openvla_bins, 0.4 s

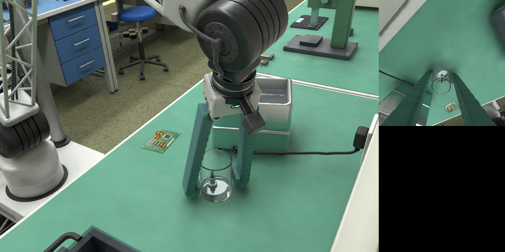R 59 122 782, -2 61 79, -97 18 -16, 82. Camera 566, -6 -84 -55

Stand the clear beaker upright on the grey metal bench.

128 127 127 128 128 128 130
